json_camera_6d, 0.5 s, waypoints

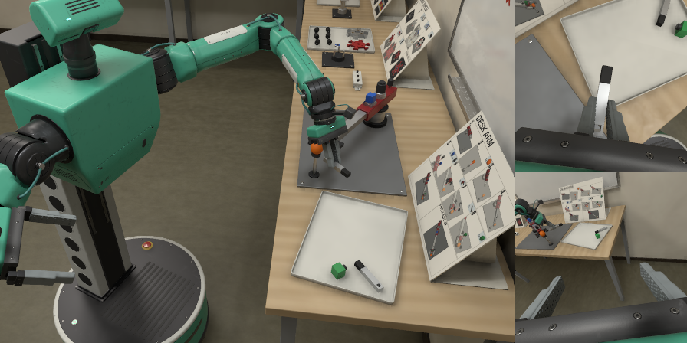R -325 130 771, 85 17 50, 25 70 -67, 110. L 222 -29 1308, 26 92 30, -80 38 -47, 15. Base. Camera 938, 1 -78 -63
{"right": {"position": [-0.325, 0.130, 0.771], "rotation": [0.463, -0.694, -0.550, 0.252, 0.699, -0.669], "gripper": 0.110}, "left": {"position": [0.222, -0.029, 1.308], "rotation": [0.545, 0.113, -0.831, -0.796, 0.382, -0.470], "gripper": 0.015}, "base": [0.000, 0.000, 0.000]}

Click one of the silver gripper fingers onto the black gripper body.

{"right": {"position": [-0.325, 0.130, 0.771], "rotation": [0.463, -0.694, -0.551, 0.252, 0.699, -0.669], "gripper": 0.110}, "left": {"position": [0.230, -0.077, 1.330], "rotation": [0.058, 0.226, -0.972, -0.998, 0.033, -0.052], "gripper": 0.000}, "base": [0.000, 0.000, 0.000]}
